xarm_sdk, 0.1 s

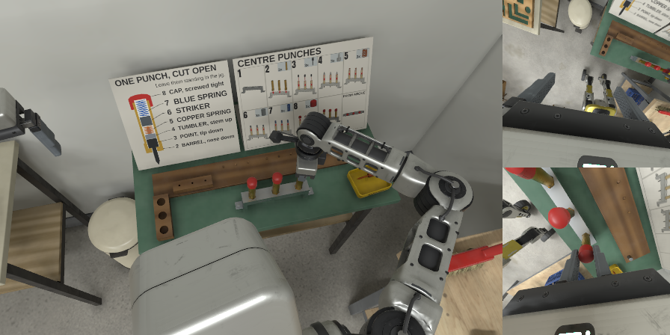R 479 -277 153, 0 0 -100, 90 -43 0, 26. L 472 254 540, 0 0 -100, 0 -100 0, 110. Base. Camera 102 -10 1024, 44 -14 -89, -31 -95 0
right.set_servo_cartesian([478.6, -277.2, 152.5, 179.7, 0.1, 64.5])
right.set_gripper_position(200)
left.set_servo_cartesian([472.3, 254.3, 540.0, 180.0, 0.0, 0.1])
left.set_gripper_position(850)
base.move(0.0, 0.0, 0.0)

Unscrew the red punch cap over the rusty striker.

right.set_servo_cartesian([478.5, -277.5, 152.5, 179.7, 0.1, 76.0])
right.set_gripper_position(0)
left.set_servo_cartesian([472.1, 254.2, 540.1, 180.0, 0.0, 0.1])
